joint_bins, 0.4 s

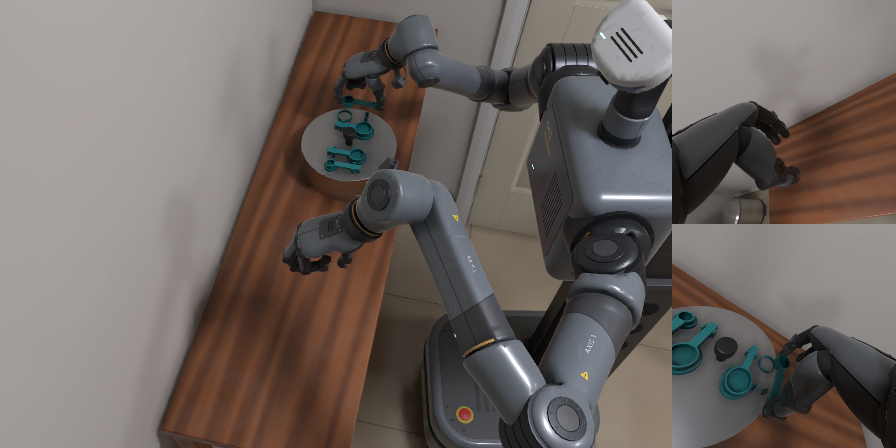R joints 0 38 2 142 21 -105 41, 453 -329 116, 0 -1 -100, 94 -33 0, 50, tips 16 0 124, 27 88 125, 6 45 64, -13 42 57. L joints 69 81 -47 135 72 -86 71, 520 166 256, 0 2 -100, -100 -1 0, 47, tips 17 -15 123, 26 -78 124, 6 -78 124, -13 -41 66. Torso joints 646. Base. Camera 492 737 1209, 1 -56 -83, -100 -1 0

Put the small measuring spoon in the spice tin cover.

128 128 119 125 122 133 129 91 128 128 128 128 128 128 128 128 128 128 128 128 128 128 128 127 128 129 127 125 128 128 128 128 128 128 128 128 128 128 128 128 128 128 128 128
